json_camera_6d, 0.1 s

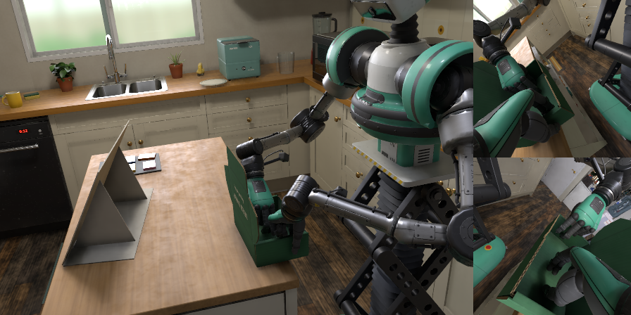R 78 195 1165, 0 93 38, 25 37 -89, 26, tips 15 26 124, 24 69 125, 7 67 125, -10 40 66, -22 39 59. L 143 227 1032, 7 94 32, 23 30 -93, 9, tips 15 -36 125, 22 -59 124, 3 -59 122, -10 -44 55, -22 -42 51. Base. Camera 1516, -8 -92 -39
{"right": {"position": [0.078, 0.195, 1.165], "rotation": [0.967, -0.095, 0.236, 0.254, 0.367, -0.895], "gripper": 0.026, "thumb": [0.015, 0.026, 0.124], "index": [0.024, 0.069, 0.125], "middle": [0.007, 0.067, 0.125], "ring": [-0.010, 0.040, 0.066], "little": [-0.022, 0.039, 0.059]}, "left": {"position": [0.143, 0.227, 1.032], "rotation": [0.972, -0.140, 0.191, 0.225, 0.302, -0.926], "gripper": 0.009, "thumb": [0.015, -0.036, 0.125], "index": [0.022, -0.059, 0.124], "middle": [0.003, -0.059, 0.122], "ring": [-0.010, -0.044, 0.055], "little": [-0.022, -0.042, 0.051]}, "base": [0.000, 0.000, 0.000]}

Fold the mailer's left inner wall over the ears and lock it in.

{"right": {"position": [0.078, 0.206, 1.173], "rotation": [0.967, -0.098, 0.235, 0.255, 0.393, -0.883], "gripper": 0.029, "thumb": [0.016, 0.026, 0.124], "index": [0.024, 0.074, 0.127], "middle": [0.007, 0.067, 0.125], "ring": [-0.010, 0.040, 0.067], "little": [-0.021, 0.039, 0.059]}, "left": {"position": [0.144, 0.240, 1.035], "rotation": [0.969, -0.158, 0.187, 0.228, 0.299, -0.927], "gripper": 0.000, "thumb": [0.015, -0.042, 0.123], "index": [0.022, -0.057, 0.124], "middle": [0.003, -0.057, 0.122], "ring": [-0.010, -0.044, 0.057], "little": [-0.022, -0.042, 0.051]}, "base": [0.000, 0.000, 0.000]}
